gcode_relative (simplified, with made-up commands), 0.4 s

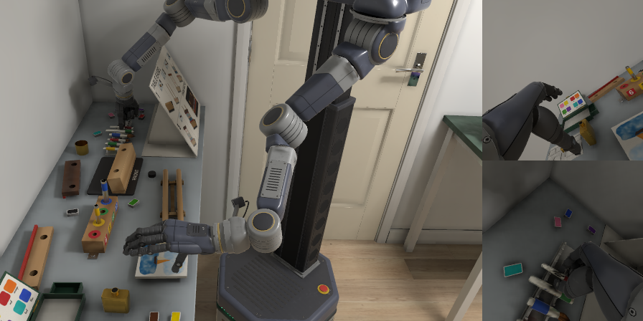R 331 -574 25, 24 18 -95, -65 -70 -30, 6, tips 15 32 124, 16 62 126, 6 44 74, -10 40 66, -22 39 59. L 691 147 151, 48 -43 -76, -57 51 -65, 96, tips 15 12 123, 21 -106 124, 4 -106 125, -13 -107 122, -28 -104 102. Base. Camera 1025 670 788, -62 -56 -54, -70 71 7

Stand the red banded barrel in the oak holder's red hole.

T1 G91 G1 X0.0 Y0.0 Z0.0 A0.0 B0.0 C0.0 S0.0
T1 M100 (thumb) -0.2 4.8 0.3
T1 M100 (index) 1.6 -8.2 0.0
